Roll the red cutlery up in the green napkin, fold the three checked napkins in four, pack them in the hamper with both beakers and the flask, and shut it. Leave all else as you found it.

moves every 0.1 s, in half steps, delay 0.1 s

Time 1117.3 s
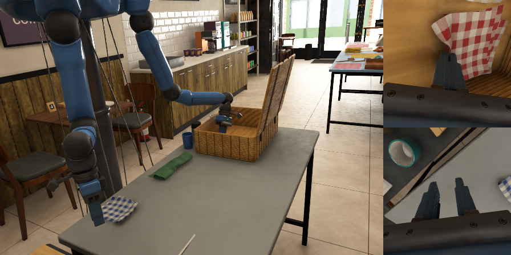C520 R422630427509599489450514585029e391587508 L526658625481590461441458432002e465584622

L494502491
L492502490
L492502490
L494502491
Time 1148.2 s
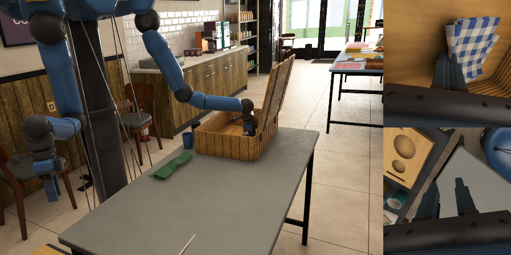C520 R382623449506599487476514596029e371587533 L571658630521590538544456578003e482581602

L509500516
L507500516
L509498514
L509498514
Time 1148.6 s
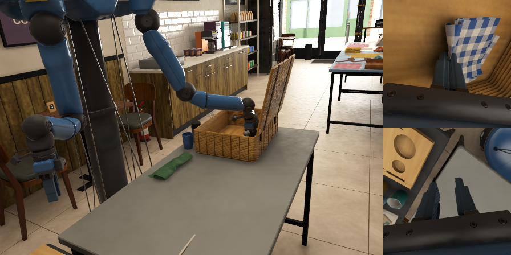C520 R382623449506599487476514596029e371587533 L573658634521590538544456578003e484580603

L509500516
L508500518
L509500516
L509500514
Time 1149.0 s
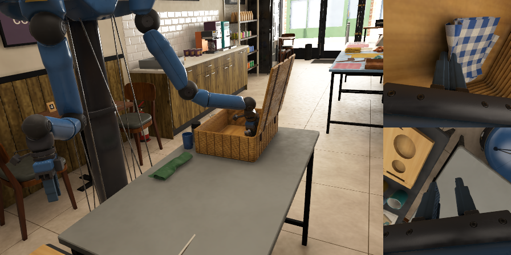C520 R382623449506599487476514596029e371587533 L575658637521590538544456578003e487579605

L507498516
L507498516
L509500514
L507500514
